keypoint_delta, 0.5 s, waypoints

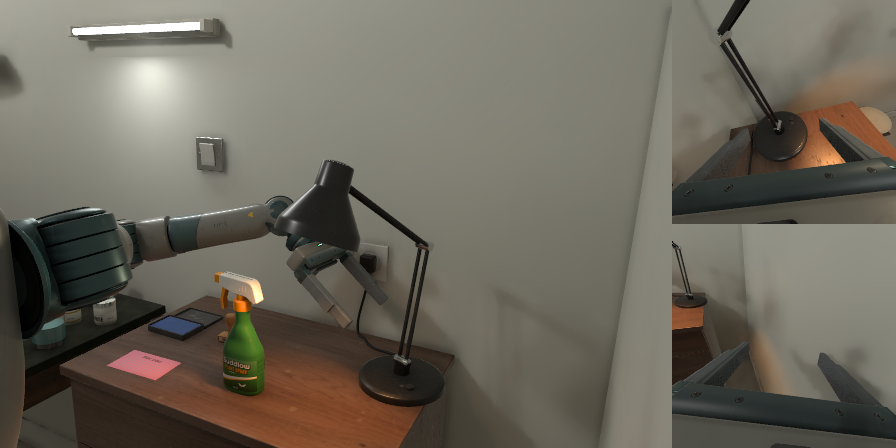R 34 319 145, 75 45 48, 55 -2 -84, 128. L 64 400 949, 67 60 -44, -55 0 -84, 128. Camera 543, 1 24 97, 100 -3 0

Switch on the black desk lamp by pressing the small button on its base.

done
